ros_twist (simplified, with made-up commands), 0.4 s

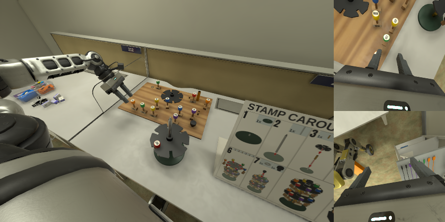R 57 -572 282, 0 0 -100, 0 -100 0, 110. L 395 452 123, 20 -48 -85, -92 -39 0, 43. Base. Head 31 45. Camera 110 43 477, 61 37 -70, 52 -85 0

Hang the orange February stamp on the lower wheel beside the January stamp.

right_twist: {linear: {x: 0.000, y: 0.000, z: 0.000}, angular: {x: 0.00, y: 0.00, z: 0.00}}
right_gripper: {position: 0.110}
left_twist: {linear: {x: 0.049, y: 0.058, z: -0.047}, angular: {x: 0.09, y: 0.04, z: 0.38}}
left_gripper: {position: 0.043}
cmd_vel: {linear: {x: 0.000, y: 0.000}, angular: {z: 0.000}}
head: {pan: 0.00, tilt: 0.00}
